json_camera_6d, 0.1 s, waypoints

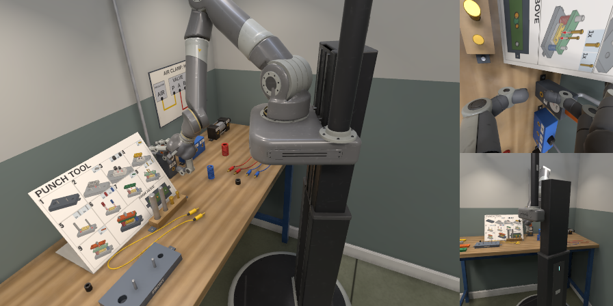R -236 57 1111, -42 64 65, -78 -62 10, 26, tips 0 -26 158, 30 125 157, 0 23 160, -30 125 157. Base. Camera 693, -6 -87 -50
{"arm": {"position": [-0.236, 0.057, 1.111], "rotation": [-0.466, 0.462, -0.755, -0.779, -0.618, 0.104], "gripper": 0.026, "thumb": [0.000, -0.026, 0.158], "index": [0.030, 0.125, 0.157], "middle": [0.000, 0.023, 0.160], "ring": [-0.030, 0.125, 0.157]}, "base": [0.000, 0.000, 0.000]}

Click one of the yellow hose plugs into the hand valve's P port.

{"arm": {"position": [-0.251, 0.071, 1.087], "rotation": [-0.464, 0.465, -0.754, -0.781, -0.616, 0.100], "gripper": 0.026, "thumb": [0.000, -0.026, 0.158], "index": [0.030, 0.125, 0.157], "middle": [0.000, 0.023, 0.160], "ring": [-0.030, 0.125, 0.157]}, "base": [0.001, 0.000, 0.001]}
